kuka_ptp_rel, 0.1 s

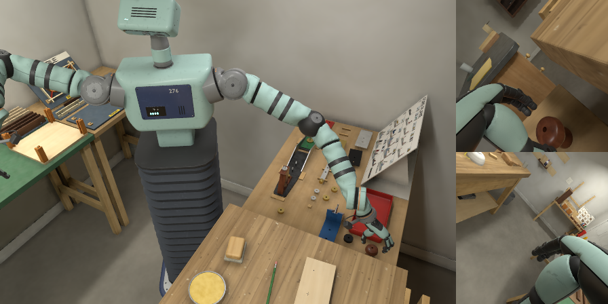R joints 30 114 -28 118 -121 73 -137, 397 -465 420, 0 0 -100, 87 -50 0, 81, tips 13 -10 103, 18 89 104, 3 90 105. L joints 24 67 -49 49 60 -42 79, 402 692 67, 0 0 -100, -50 -87 0, 54, tips 12 -6 104, 20 -72 105, 6 -72 105. Torso joints 431. Base. Camera 1100 223 1081, -77 -1 -63, 2 100 -5

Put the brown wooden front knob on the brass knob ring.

L: PTP_REL {A1 0.03, A2 -0.15, A3 0.00, A4 -0.35, A5 0.05, A6 0.20, A7 -0.29}
L: GRIP(54.2)
